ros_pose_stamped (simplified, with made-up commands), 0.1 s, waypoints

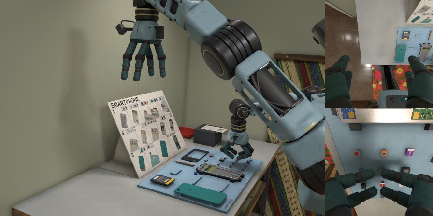R 393 -381 35, 1 -16 -99, 100 0 1, 8, tips 18 -13 108, 19 11 107, -19 10 107, -19 -10 107. L 522 151 410, 0 0 -100, 0 -100 0, 112, tips 19 66 131, 19 -66 131, -19 -66 131, -19 66 131. Base. Camera 80 869 497, 46 -86 -21, -88 -48 5
right_pose: {position: {x: 0.3928, y: -0.3810, z: 0.0347}, orientation: {x: 0.704, y: 0.705, z: -0.055, w: 0.060}}
right_gripper: {position: 0.0082}
right_thumb: {thumb_x: 0.0183, thumb_y: -0.0135, thumb_z: 0.1076}
right_index: {index_x: 0.0186, index_y: 0.0109, index_z: 0.1069}
right_middle: {middle_x: -0.0186, middle_y: 0.0101, middle_z: 0.1069}
right_ring: {ring_x: -0.0186, ring_y: -0.0103, ring_z: 0.1069}
left_pose: {position: {x: 0.5217, y: 0.1512, z: 0.4105}, orientation: {x: -1.000, y: 0.000, z: 0.002, w: 0.000}}
left_gripper: {position: 0.1117}
left_thumb: {thumb_x: 0.0186, thumb_y: 0.0661, thumb_z: 0.1311}
left_index: {index_x: 0.0186, index_y: -0.0661, index_z: 0.1310}
left_middle: {middle_x: -0.0186, middle_y: -0.0661, middle_z: 0.1310}
left_ring: {ring_x: -0.0186, ring_y: 0.0661, ring_z: 0.1310}
base: {forward: 0.0000, left: 0.0000, turn_left: 0.000}

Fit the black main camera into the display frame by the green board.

right_pose: {position: {x: 0.3559, y: -0.4398, z: 0.0352}, orientation: {x: 0.705, y: 0.704, z: -0.063, w: 0.058}}
right_gripper: {position: 0.0104}
right_thumb: {thumb_x: 0.0183, thumb_y: -0.0136, thumb_z: 0.1094}
right_index: {index_x: 0.0186, index_y: 0.0131, index_z: 0.1095}
right_middle: {middle_x: -0.0186, middle_y: 0.0132, middle_z: 0.1095}
right_ring: {ring_x: -0.0186, ring_y: -0.0136, ring_z: 0.1095}
left_pose: {position: {x: 0.5227, y: 0.1522, z: 0.4096}, orientation: {x: -1.000, y: 0.000, z: 0.001, w: 0.000}}
base: {forward: 0.0010, left: 0.0004, turn_left: 0.000}
